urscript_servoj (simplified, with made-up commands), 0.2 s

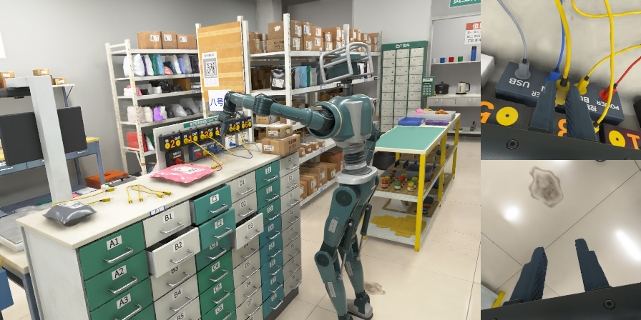R joints 2 56 -85 79 -164 25 -81, 92 -379 583, -1 -1 -100, 44 90 -1, 34. L joints 120 53 -113 82 95 -77 34, 580 364 1194, 36 5 -93, -13 99 0, 13. Torso joints 487. Base. Camera -747 1786 1515, 63 -74 -24, -77 -64 -6
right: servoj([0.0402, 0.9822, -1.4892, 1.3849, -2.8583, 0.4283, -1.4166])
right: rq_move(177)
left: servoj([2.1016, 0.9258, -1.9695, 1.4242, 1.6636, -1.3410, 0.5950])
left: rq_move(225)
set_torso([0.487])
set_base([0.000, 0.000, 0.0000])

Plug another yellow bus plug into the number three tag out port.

right: servoj([0.0391, 0.9817, -1.4883, 1.3838, -2.8602, 0.4277, -1.4153])
left: servoj([2.0596, 0.8653, -1.9583, 1.3129, 1.7013, -1.2996, 0.4672])
left: rq_move(255)
